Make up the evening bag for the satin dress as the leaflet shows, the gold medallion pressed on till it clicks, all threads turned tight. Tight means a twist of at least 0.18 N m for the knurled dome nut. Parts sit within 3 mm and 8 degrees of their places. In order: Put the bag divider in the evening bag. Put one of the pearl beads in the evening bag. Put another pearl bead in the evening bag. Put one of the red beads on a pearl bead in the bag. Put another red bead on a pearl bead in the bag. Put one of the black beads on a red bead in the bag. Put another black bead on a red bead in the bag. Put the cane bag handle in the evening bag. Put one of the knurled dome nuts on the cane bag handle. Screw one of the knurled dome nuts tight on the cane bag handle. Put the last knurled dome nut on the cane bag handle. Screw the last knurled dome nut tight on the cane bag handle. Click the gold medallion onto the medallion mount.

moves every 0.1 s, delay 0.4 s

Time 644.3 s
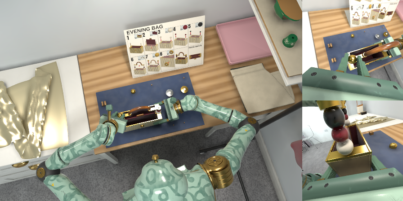C572 R505827336408532478477499597080e618797314 L468793329517579559596500472025e399775263

L501499500500500499510
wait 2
L500500499
L500500499499500501500
L500500500493500502500
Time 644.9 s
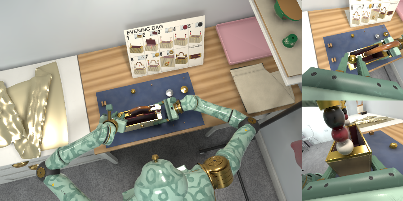C572 R505827336408532478477500597080e618797314 L468793329518579559596499472035e399775264

L500501500486501504500
L500501499483501505500
L500500498483500506500
L500500498483500506500
L499501498482500505500
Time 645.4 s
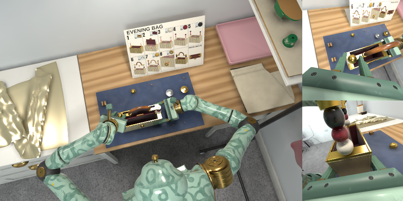C572 R505827336408532478477500597080e618797314 L468793329517581556596499473035e400773265

L499501497482500505500
L500501497483500505500
L500500497483500505500
L499500498483497505500
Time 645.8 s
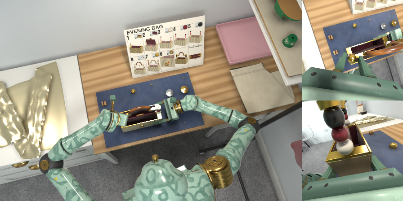C572 R505827336408532478477500597080e618797314 L468794329510593534596500472035e405765271

L500500499489478502500
L500500499496458501500
L500500499499447501500e502513503
L500499500500446501500
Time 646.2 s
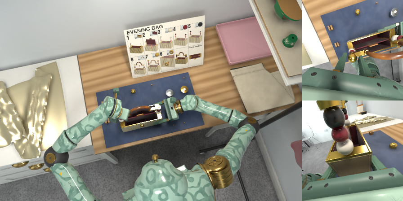C572 R505827337408532478477500597080e618797314 L467795328504600509596499472035e412757277

L500500500500445500500
L500499499500445500500e500505500
L500500499499446500500e500500500
L501500500499446501500e501497500
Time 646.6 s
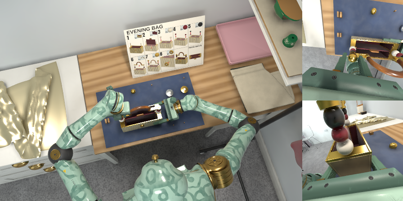C572 R505827337408532478477500597080e618797314 L467795327501600500598499521035e416757279

L501500500499445501500
L500498499500446501500e500500500
L500499499500445500500e498498499
L500500500500449500500
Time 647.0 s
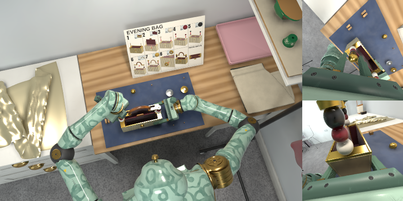C572 R505827337408532478477500597080e618797314 L467795328501600500554499584035e416760280

L500500500499467500500
hold
L500499499500498500500
hold
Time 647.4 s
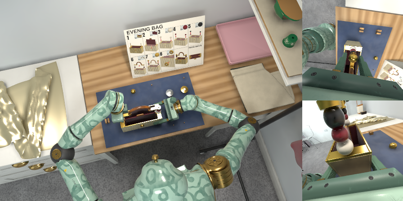C572 R505827337408532479477500597080e618797314 L467795327501600500478500597035e416760280

hold
hold
L500500500500500500482
hold
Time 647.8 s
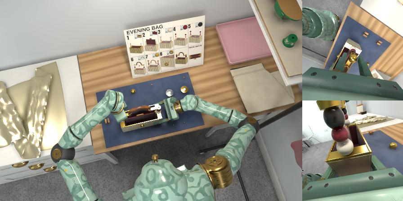C572 R505827337408532479477500597080e618797314 L467795328501600500450501587035e417760280

hold
hold
hold
hold
L501500499500505500490
